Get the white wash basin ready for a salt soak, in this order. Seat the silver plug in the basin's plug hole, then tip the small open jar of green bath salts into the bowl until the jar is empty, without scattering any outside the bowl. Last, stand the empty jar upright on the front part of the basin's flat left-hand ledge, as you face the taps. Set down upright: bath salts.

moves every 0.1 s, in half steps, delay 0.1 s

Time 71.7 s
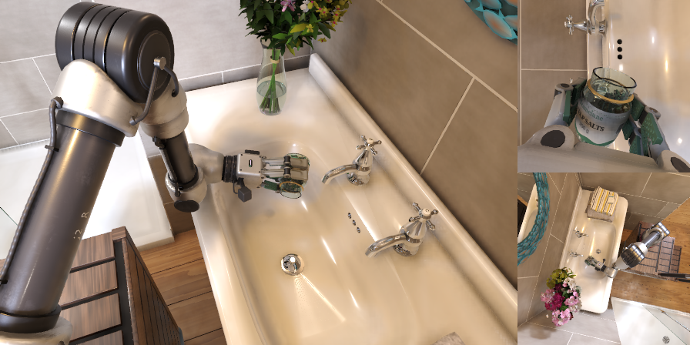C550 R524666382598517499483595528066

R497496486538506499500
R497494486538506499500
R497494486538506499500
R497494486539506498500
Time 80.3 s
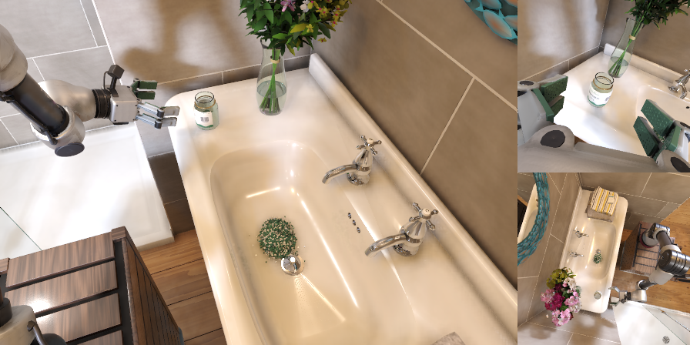C550 R444644425575541552558500418112

done
